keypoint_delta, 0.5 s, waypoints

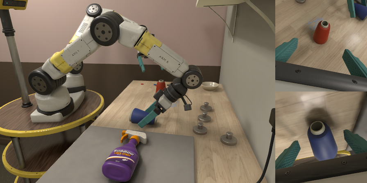R 19 389 743, -67 72 19, -27 0 -96, 107. L 81 263 1103, 22 73 -65, -94 -1 -33, 110. Camera 417, -1 34 94, 100 4 0

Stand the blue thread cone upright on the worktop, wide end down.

R499504500480499427521499576 L500500500
